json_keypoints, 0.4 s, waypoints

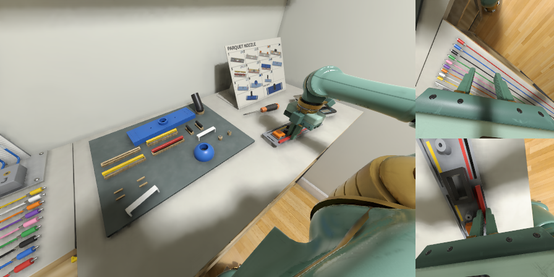R 335 -555 32, -1 0 -100, -99 16 1, 7. L 459 354 159, 1 0 -100, -39 92 -1, 43. Base. Head -37 44. Camera 212 -49 405, 57 -43 -70, -60 -80 0
{"right": {"points": [335.4, -554.9, 152.2, 347.7, -556.8, 32.1, 321.3, -552.7, 32.3]}, "left": {"points": [458.0, 354.5, 279.0, 446.4, 383.2, 158.9, 470.8, 325.1, 159.2]}, "base": [0.0, 0.0, 0.000], "head": [-0.642, 0.771]}

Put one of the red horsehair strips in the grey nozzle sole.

{"right": {"points": [335.8, -554.4, 150.7, 344.9, -556.0, 30.6, 325.1, -552.9, 30.8]}, "left": {"points": [458.2, 354.5, 278.8, 446.6, 383.2, 158.6, 470.9, 325.0, 159.0]}, "base": [0.0, 0.3, 0.000]}
